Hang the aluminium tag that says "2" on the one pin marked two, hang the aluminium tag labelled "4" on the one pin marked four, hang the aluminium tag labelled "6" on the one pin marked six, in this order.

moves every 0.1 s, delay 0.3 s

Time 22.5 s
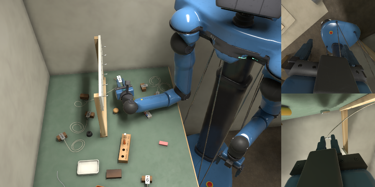C549 R471785523471516594404500471019e558786504 L607821406500600500423500564094e662775463

hold
R499499500
R499496500e499497499 L500497500e500497500
R500491500e499491500 L500491500e500491500
R500485500e500484500 L500484500e500484500
R500480500e500480500 L500479500e500480500
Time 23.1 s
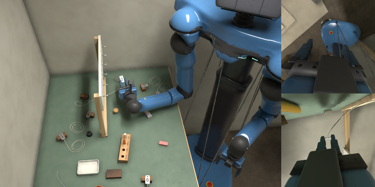C549 R473784523470517594405500470019e561786506 L607821406500600500423500564094e662775463

R500475500e499479500 L500475500e499480499
R500474500e499480499 L500475500e499480499
R500477500e499480500 L500478500e500480500
R500480500e500480500 L500480500e500480500
R500480500e500480500 L500480500e500480500
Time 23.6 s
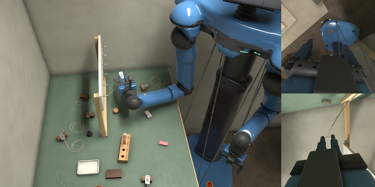C549 R473775523470517594405500470019e560777505 L607811406500600500423500564094e662766463

R501480500e500480500 L500480500e500480500
R501480500e500480500 L500480500e500480500
R500480500e500480500 L500480500e500480500
R500480500e499480500 L500480500e500480500
R500480500e500480500 L500480500e500480500
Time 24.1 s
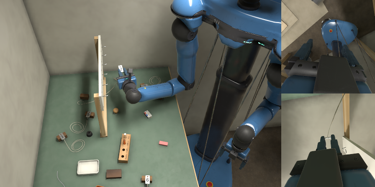C549 R473763523470517594405500470019e560766505 L607799405500600500423500564094e661755462

R500481500e500480500 L500480500e500480500
R500481500e500480500 L500481500e500480500
R500481500e500480500 L500481500e500480500
R500483500e500480500 L500484500e501479501
R500489500e501483500 L500489500e501482501
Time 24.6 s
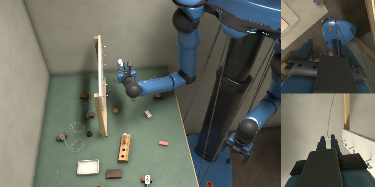C549 R473752523470517594405500470019e560755505 L607788405500600500423500564094e661744462

Le501491501
R500499500
hold
hold
hold
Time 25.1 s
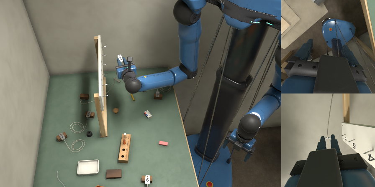C549 R473745523470517594405500470019e561746506 L607781405500600500423500564094e662734463

hold
R500500497500498501500
R500500493501496502500
R500500489503493504500
R500501485505490506500
R500501483506487507500
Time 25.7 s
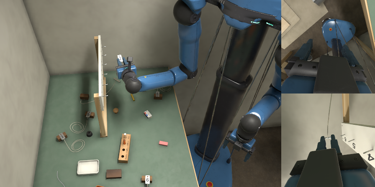C549 R473745522469517594405500469019e561746506 L607781405500600500423500564094e662735463

R499500481506485508500
R499500480506485508500
R499501479506485508500
R499501479506485508500
R500501479506485508500
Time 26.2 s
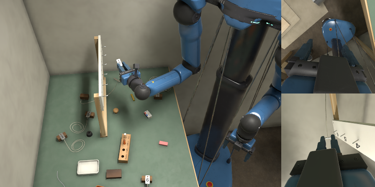C549 R473745514449504586414493449019e566744513 L607781405500600500423500564094e662735463

R500501479506485508500
R500501478506485508500
R501501478506486508500
R501500478506486508500
R501500478506485508500
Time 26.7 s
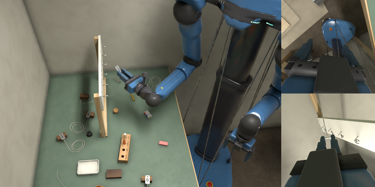C549 R473746502428485567434488426019e568742522 L607781405500600500423500564094e662735463

R501501478506485508500
R502501478506485508500
R502500478506485508500
R502501477506485508500
R503501478506486508500
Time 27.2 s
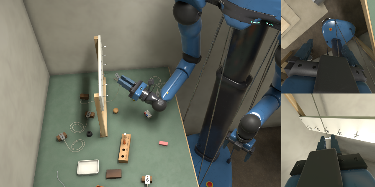C549 R473746489416466542459489409019e567740526 L607781405500600500423500564094e662735463

R503501479506487507500
R502501481505488506500
R502501486504491505500
R502501491502494503500
R501500495501497501500
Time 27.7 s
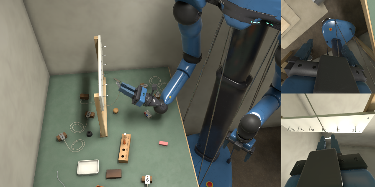C549 R475747477414450514486496401019e568740526 L607781405500600500423500564094e662735463

hold
hold
hold
hold
R500500500
